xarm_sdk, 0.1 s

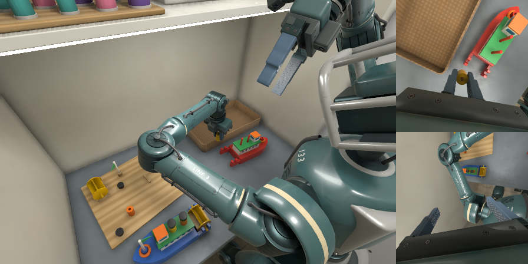R 196 159 544, -5 54 -84, 24 -81 -53, 110. L 456 31 137, 7 -23 -97, -97 -24 -1, 23. Base. Camera 18 450 710, 60 -42 -68, -56 -83 2
right.set_servo_cartesian([196.1, 159.4, 543.5, -147.5, -5.3, 13.3])
right.set_gripper_position(850)
left.set_servo_cartesian([455.6, 30.6, 136.8, -179.5, -13.7, -76.0])
left.set_gripper_position(175)
base.move(0.0, 0.0, 0.0)

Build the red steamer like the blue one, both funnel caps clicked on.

right.set_servo_cartesian([196.2, 159.2, 543.3, -147.5, -5.3, 13.3])
left.set_servo_cartesian([425.1, -34.1, 149.8, -179.6, -14.2, -85.5])
left.set_gripper_position(122)
